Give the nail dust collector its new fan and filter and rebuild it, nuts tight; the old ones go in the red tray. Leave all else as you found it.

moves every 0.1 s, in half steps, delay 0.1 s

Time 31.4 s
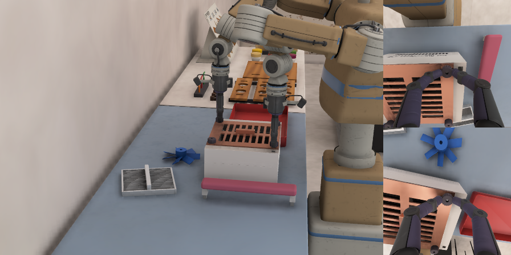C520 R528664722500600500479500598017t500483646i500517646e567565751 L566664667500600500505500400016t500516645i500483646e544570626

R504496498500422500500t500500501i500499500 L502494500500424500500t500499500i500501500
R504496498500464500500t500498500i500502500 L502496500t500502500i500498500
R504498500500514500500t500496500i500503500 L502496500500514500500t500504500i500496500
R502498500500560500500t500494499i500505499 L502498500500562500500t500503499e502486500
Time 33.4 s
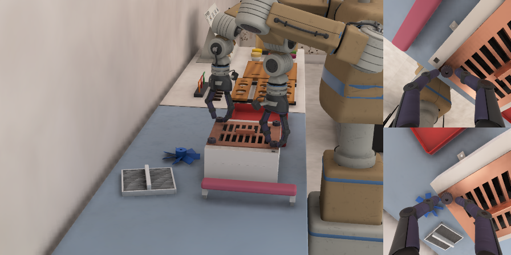C520 R528663722500600500555500417032t500476646i500524646e565574755 L566664668500600500460500591030t500524646i500477647e547561630

R504498500500612500500 L502498498500614500500
R502496500500610500500e500504498 L502498500502610500500e506490504
R502498500500610500500e500496492 L502498500502608500500
R504496498500610500500e500498492 L502496500500610500500
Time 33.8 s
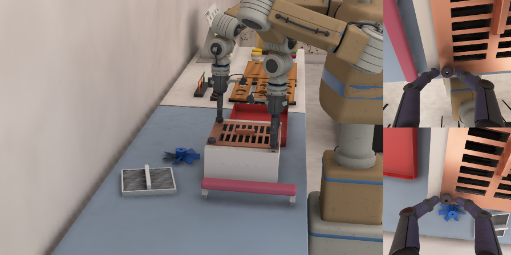C520 R528664722500600500474500403032t500476646i500524646e565574754 L566664668500600500541500591030t500524646i500477647e548558631

R504496500500610500500e500500496 L502496498500612500500
R502496502500612502500 L502498500500612500500
R502498500500614502500e500506496 L504498500500612500500
R504498500500612500500t500505500i500496500 L502496500500612500500t500495500i500506500
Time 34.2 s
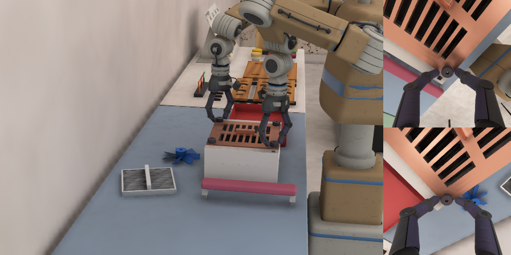C520 R528664722500600500411500454032t500476646i500524646e565574755 L566664668500600500595500531030t500524646i500477647e549556632

R504498498500612500500e496514500 L502498498500614500500
R504498500500588500500i500496500 L502498500500588500500t500495500i500506500
R502496500500542500500t500505500i500496500 L502498500500542500500t500496499i500507498
Ri500496500 Lt500484494i500523490
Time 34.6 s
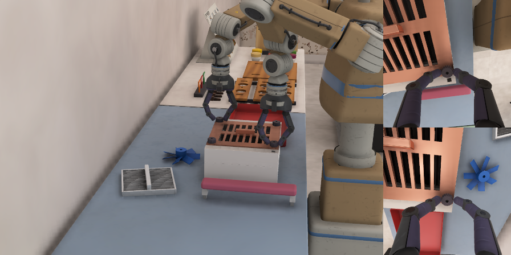C520 R528664722500600500402500522023t500481646i500520646e565576755 L566664668500600500592500462022t500520646i500482647e550554633

Rt500499500i500496500 Lt500474487i500536479
Rt500515494i500478491 Lt500474487i500536479
Rt500529484i500460476 Li500535481
R504498498500492500500t500533480i500457470 L502496498500492500500t500476489i500533483
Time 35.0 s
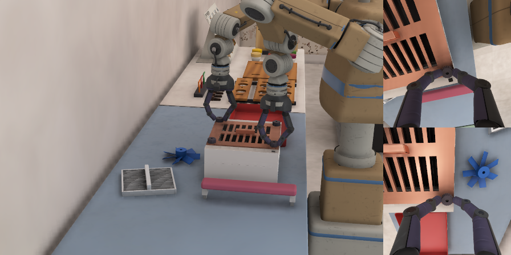C520 R528664722500600500403500523018t500482646i500517646e565577755 L566664668500600500592500461017t500517645i500484646e550555633

R504498498500454500500t500530483i500461475 L502496498500454500500t500477489
R502496500500412500500t500528485i500461476 L502496498500412500500e496504492
R502496500500394500500i500461477 L502496498500394502500i500532483
R502496498500390500500t500528486i500462477e502472490 L502496498500390502500t500478490
